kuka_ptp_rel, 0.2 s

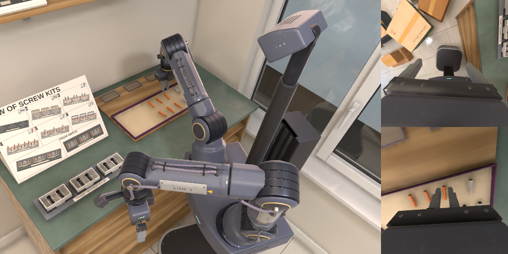R joints 69 37 -34 75 26 54 -29, 66 -718 58, 0 0 -100, -97 -24 0, 18. L joints -25 19 0 89 -18 81 29, 429 117 318, 0 0 -100, 0 -100 0, 110. Torso joints 583. Base. Camera 535 535 1135, -33 -62 -71, -93 34 13

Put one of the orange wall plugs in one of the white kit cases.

R: PTP_REL {A1 0.22, A2 0.79, A3 0.27, A4 -0.30, A5 0.30, A6 -0.45, A7 -0.02}
